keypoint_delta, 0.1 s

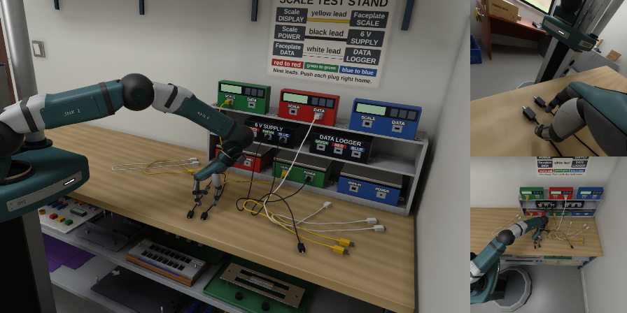R -61 546 961, 4 96 -27, -100 3 -5, 17, tips 15 24 125, 16 70 125, 6 43 74. Base. Camera 584, 2 37 93, 100 -5 0

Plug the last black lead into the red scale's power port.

R501500499491503505500501503t500500500i500500500m500500499 B500500500
